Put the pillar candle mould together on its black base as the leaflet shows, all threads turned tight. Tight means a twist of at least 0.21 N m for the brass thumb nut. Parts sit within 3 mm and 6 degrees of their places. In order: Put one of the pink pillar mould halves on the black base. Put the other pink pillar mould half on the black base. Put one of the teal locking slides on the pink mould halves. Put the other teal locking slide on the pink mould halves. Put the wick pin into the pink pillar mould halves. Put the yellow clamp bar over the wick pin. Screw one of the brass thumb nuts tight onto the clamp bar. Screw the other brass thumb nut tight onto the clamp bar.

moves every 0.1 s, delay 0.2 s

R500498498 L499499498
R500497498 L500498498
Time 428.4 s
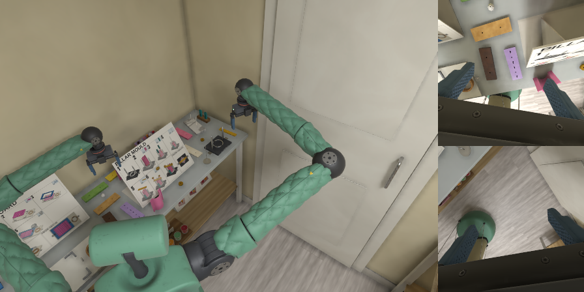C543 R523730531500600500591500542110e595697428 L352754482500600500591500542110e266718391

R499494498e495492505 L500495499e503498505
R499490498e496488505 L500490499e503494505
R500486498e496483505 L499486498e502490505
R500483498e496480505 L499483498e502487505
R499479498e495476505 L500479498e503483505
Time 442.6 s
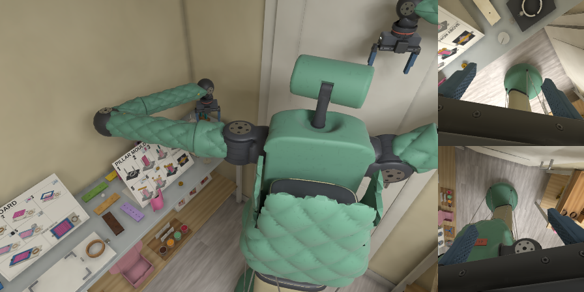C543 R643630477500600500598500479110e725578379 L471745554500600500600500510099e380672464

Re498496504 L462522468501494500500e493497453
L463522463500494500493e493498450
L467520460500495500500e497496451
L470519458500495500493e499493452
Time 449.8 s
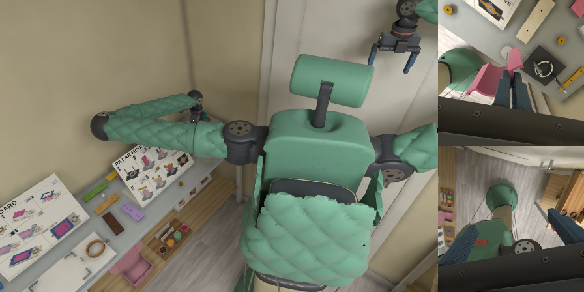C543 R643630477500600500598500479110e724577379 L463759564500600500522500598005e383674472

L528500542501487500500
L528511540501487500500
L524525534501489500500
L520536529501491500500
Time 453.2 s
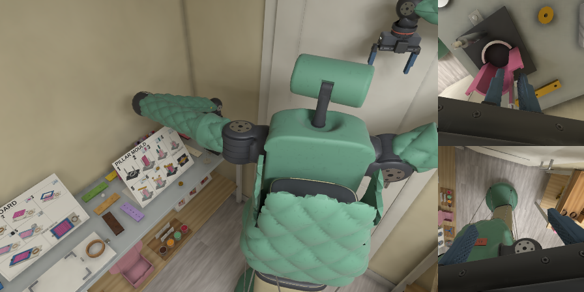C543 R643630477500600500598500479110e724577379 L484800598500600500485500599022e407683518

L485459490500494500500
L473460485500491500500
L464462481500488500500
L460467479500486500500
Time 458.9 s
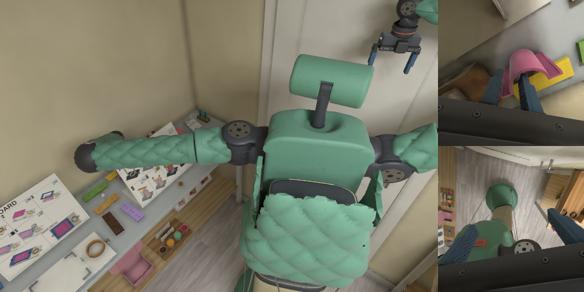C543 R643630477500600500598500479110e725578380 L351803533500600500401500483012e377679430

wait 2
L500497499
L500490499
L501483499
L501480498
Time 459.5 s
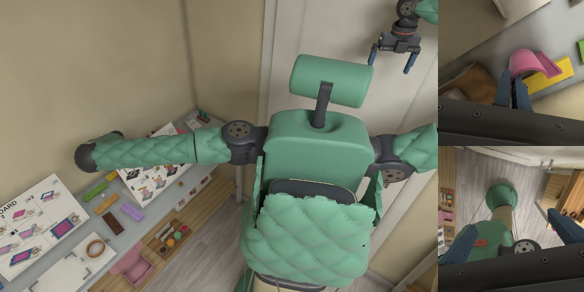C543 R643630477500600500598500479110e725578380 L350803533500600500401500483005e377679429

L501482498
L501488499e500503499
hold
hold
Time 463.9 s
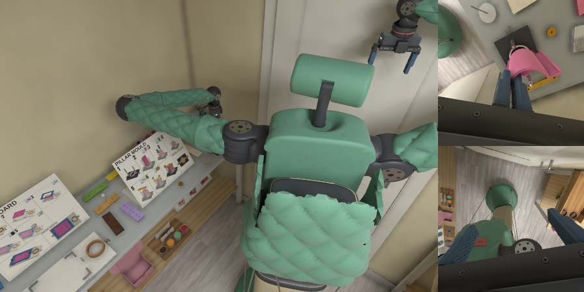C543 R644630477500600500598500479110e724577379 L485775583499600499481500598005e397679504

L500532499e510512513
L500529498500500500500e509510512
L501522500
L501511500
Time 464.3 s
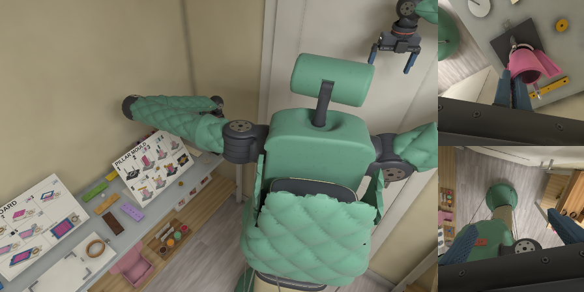C543 R643630477500600500598500479110e724577379 L486790583499600500482500598005e400683509

L501503499
hold
hold
L500497498
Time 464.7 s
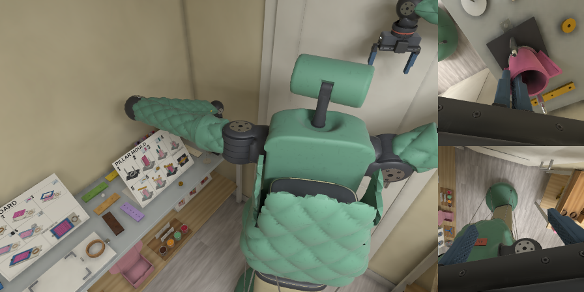C543 R644630477500600500598500479110e724577379 L486795584500600500482500598005e401684510

hold
hold
L500498499
hold
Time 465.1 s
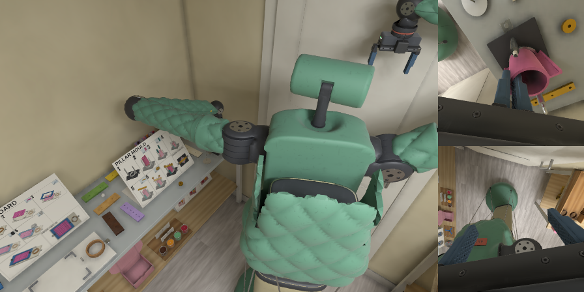C543 R643630477500600500598500479110e724577379 L486795584500600500482500598005e401684510

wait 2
L501499500
L502501502
L502503502
L502503501
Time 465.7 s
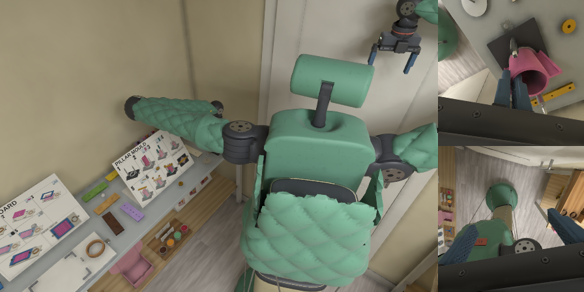C543 R643630477500600500598500479110e724577379 L486795584500600500482500598005e401684510

L502504499
L502504499
L501505499
L501505499
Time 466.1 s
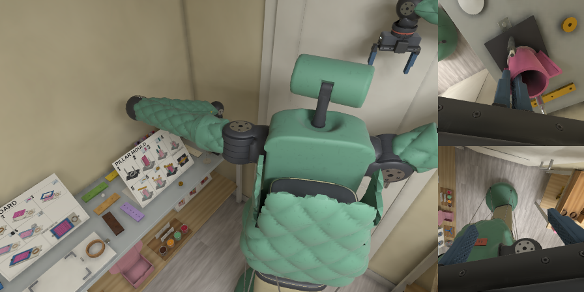C543 R643630477500600500598500479110e724577379 L486798585500600500482500598005e402685511

hold
hold
hold
hold
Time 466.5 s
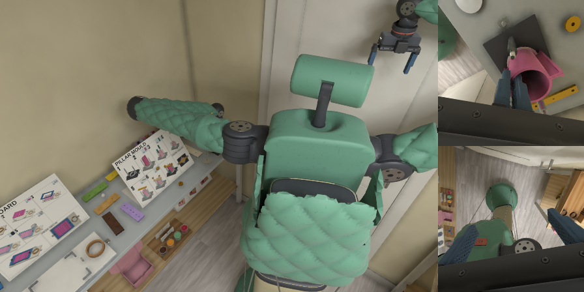C543 R643630477500600500598500479110e724577379 L486800585499600500482500598005e402685512

hold
hold
L501499499
hold
hold
L501499498500500500517
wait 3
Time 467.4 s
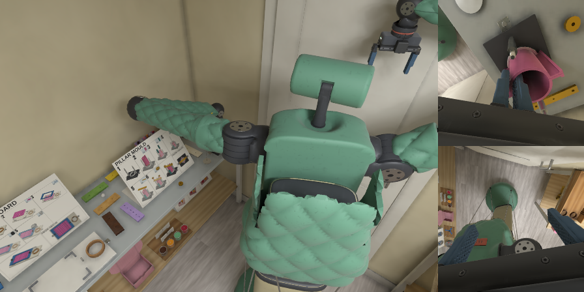C543 R643630477500600500598500479110e724577379 L487800585499600500482500598022e403686512

L500492499
L500481500500498500500
L499472505500491500500
L497469512500480501500
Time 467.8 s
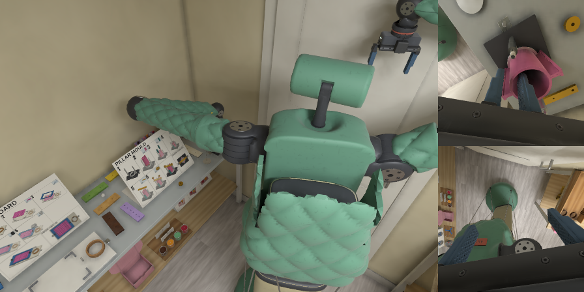C543 R643630477500600500598500479110e724577379 L486797585499600500481500598022e402685511

L495474518500472502500
L494482521499468502500e508495512
L494489521499467501500
L494492522499467501500
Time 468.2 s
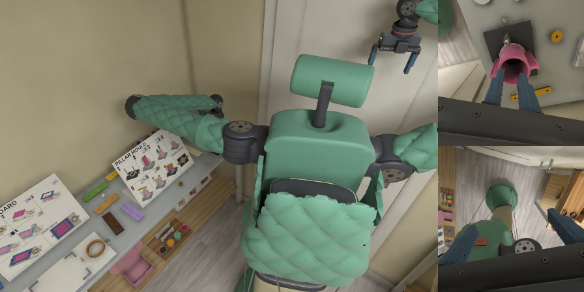C543 R643630477500600500598500479110e724577379 L484787592498600499447500585022e402682512

L493495520498467501500
L494494521499466500500
L494495520499466500500
L495496520499467500500
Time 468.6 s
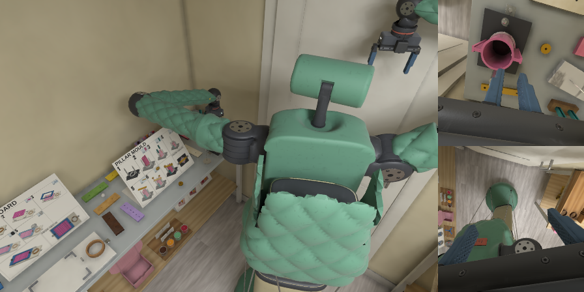C543 R643630477500600500598500479110e724577379 L481785602499600495413501548022e405683515

L495497521499468500500e511501513
L495498521499467500500e512502514
L495497522498467499500e512502514
L494498521498467499500
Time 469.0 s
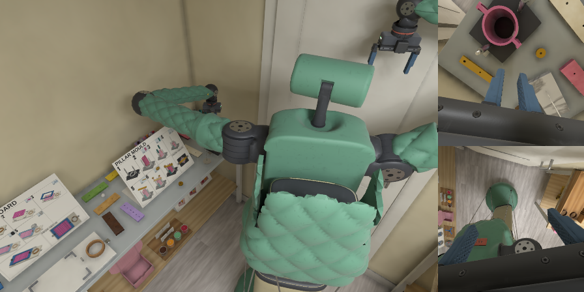C543 R643630477500600500598500479110e724577379 L478784611502600493400502500022e408683519

L495497521499467499500
L495498521499467499500
L495499521499468499500
L494499521499466499500
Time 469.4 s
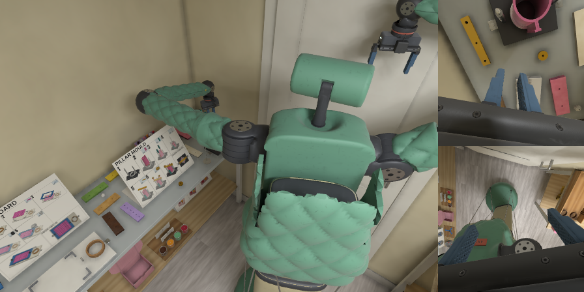C543 R643630477500600500598500479110e724577379 L475784622508599493415503447022e411685523

L495499521499467499500
L495500522499467499500e513503513
L495501522499467499503e514503514
L494501522499467499500e513505512
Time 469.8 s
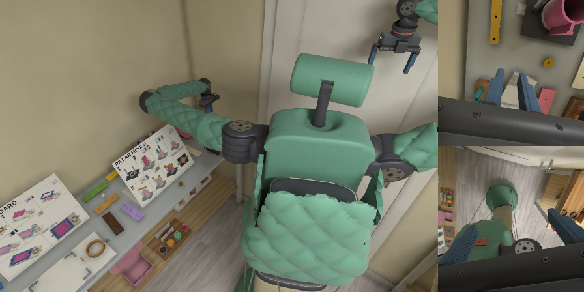C543 R643630477500600500598500479110e724577379 L473785631512599496445503416022e414686526

L494502522499467499505e514507513
L494503522499467499500e515507513
L494505523500466499504e515507512
L495507523500467498500e516508512
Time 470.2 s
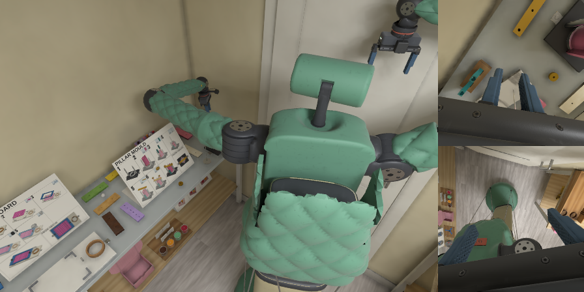C543 R643630477500600500598500479110e724577378 L470787641515599500492501400027e418688530

L494508522500467498505
L493509522500466499500
L494511521501468499506
L494512521501469499500
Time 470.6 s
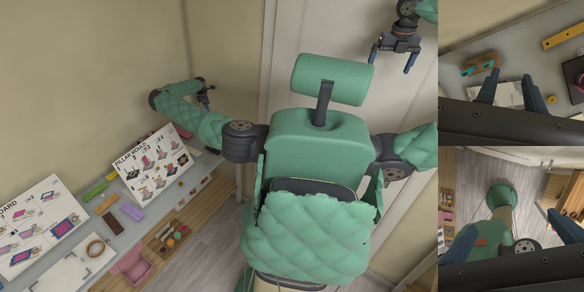C543 R643630477500600500598500479110e725577379 L467792652516598509547500412042e423690534

L495510518501474499504
L496509513501479499500
L497505508501486500500
L499501502
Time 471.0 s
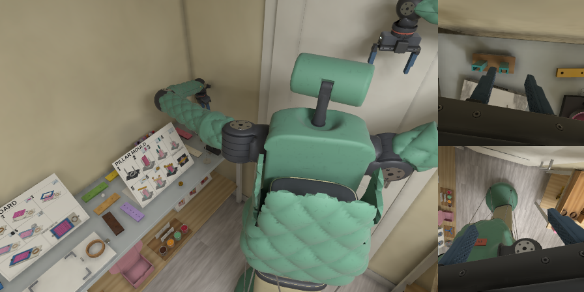C543 R643630477500600500598500479110e725577378 L465797660513598514573500432046e428694537

hold
hold
L501497499
hold
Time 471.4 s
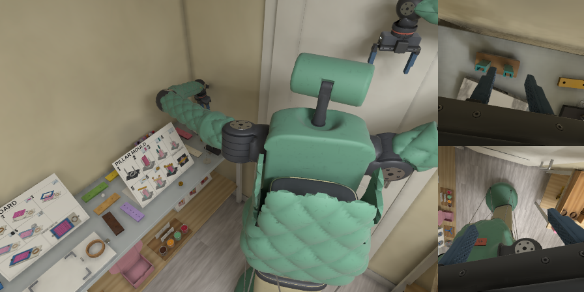C543 R643630477500600500598500479110e725577378 L464798660512598515576500435046e429694538

hold
L501497499
hold
hold
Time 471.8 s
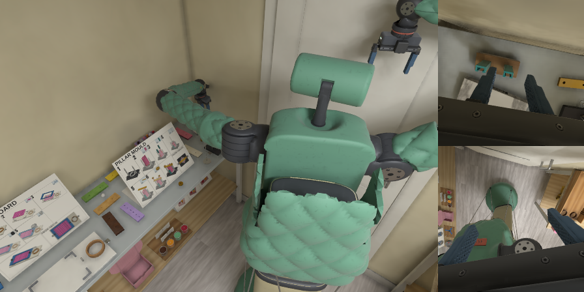C543 R643630477500600500598500479110e724577378 L464797661512598515576500435046e429694538

hold
L501505500500500500494
L500514501500500500489
L500518500
L500517499500500500491
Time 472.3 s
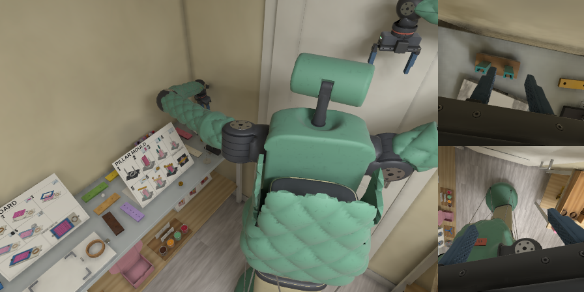C543 R643630477500600500598500479110e725577378 L464801661513598515576500435041e431696539

L501515499
L501512499
L501506498
hold
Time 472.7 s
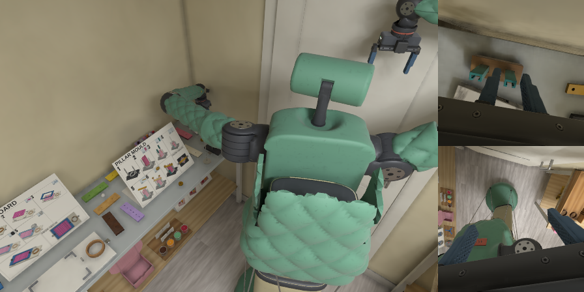C543 R643630477500600500598500479110e724577378 L464809661513598515576500435032e434700540

hold
L501497499501500500468
hold
L500498499500500500500
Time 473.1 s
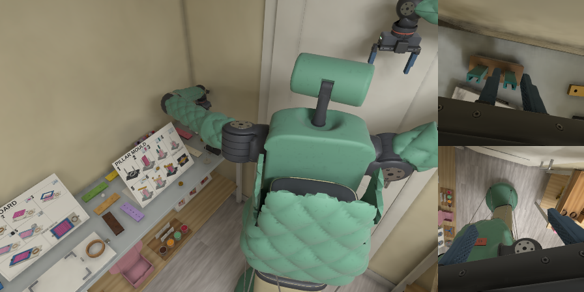C543 R643630477500600500598500479110e725577378 L464809661513598515576500435032e434700540

hold
hold
L501498498
L501496498
L501489498
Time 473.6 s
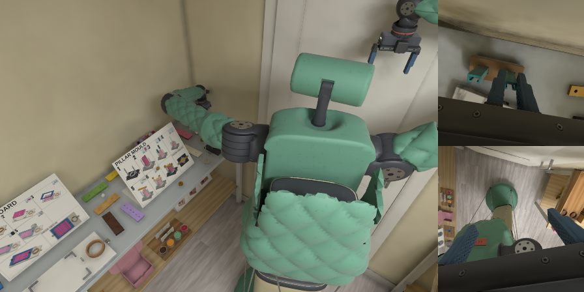C543 R643630477500600500598500479110e724577378 L464809661513598515576500435018e434700540

L501480499
L501477499
L500478498
L500486498
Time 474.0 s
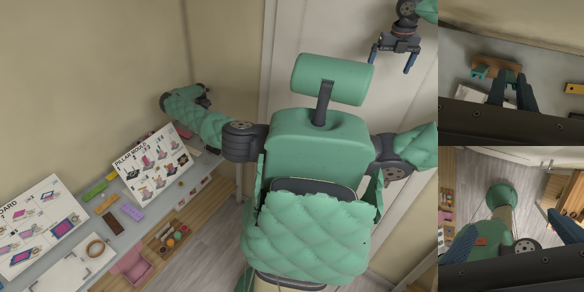C543 R643630477500600500598500479110e724577378 L464803661513598515576500435018e431697539

L501494499
hold
hold
hold
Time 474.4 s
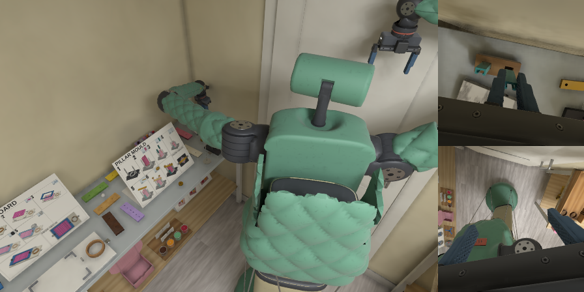C543 R643630477500600500598500479110e724577378 L464800661513598515576500435018e431696539

hold
L501497497
hold
hold
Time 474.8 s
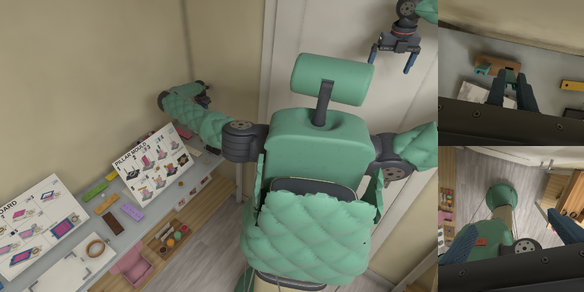C543 R643630477500600500598500479110e725577378 L464800661513598515576500435018e430696538

hold
hold
L503488492500504500500e500494502
L507476484500508500500
L509463477500512500500
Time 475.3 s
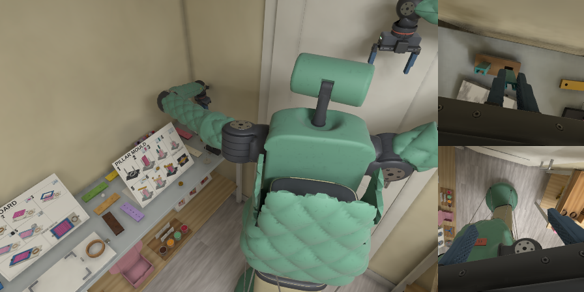C543 R643630477500600500598500479110e724577378 L465799660513598515575500434018e429694538

L512457470500516500500
L513458467500518500500
L515464465499519500500
L515473465499519500500
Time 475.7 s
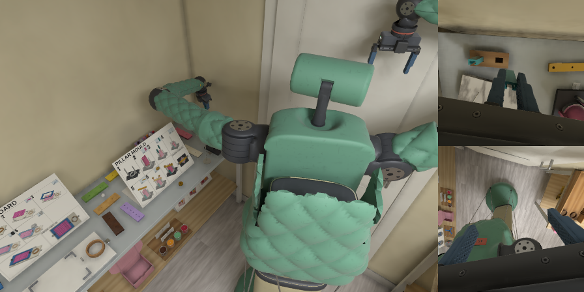C543 R643630476500600500598500479110e725578378 L469783649516598513559501419018e418685530

L515479466499520500500
L515485466499520500500
L515488465499519499500
L515491463500520499500
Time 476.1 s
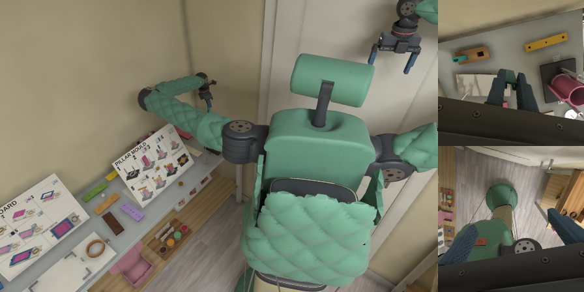C543 R643630477500600500598500479110e724577379 L475774635518598507533501406018e411682523

L515494464500520500500e493497492
L514496464499520500500e495497494
L515497465499519500500e496499495
L514498465499519500500e496500495
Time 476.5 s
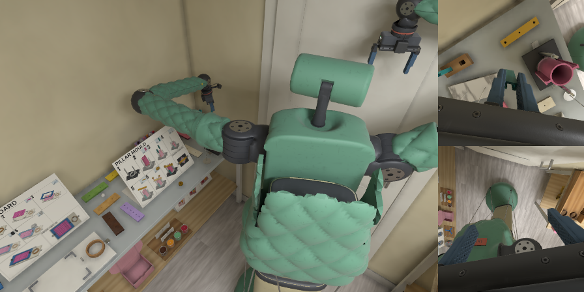C543 R643630477500600500598500479110e724577378 L480772621519598502508501400018e406680517

L514499465500519500500e497501496
L514499464500520500500
L514500464500519500500
L514502465499519500500
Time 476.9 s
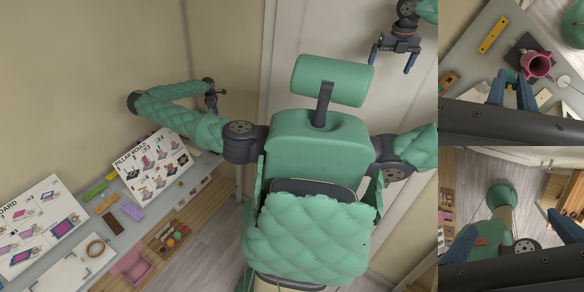C543 R643630477500600500598500479110e724577379 L486772607519598496480500402018e402679512

L514504466499519500500
L513508466500519500500
L512511468500517500500
L509514475500513500500
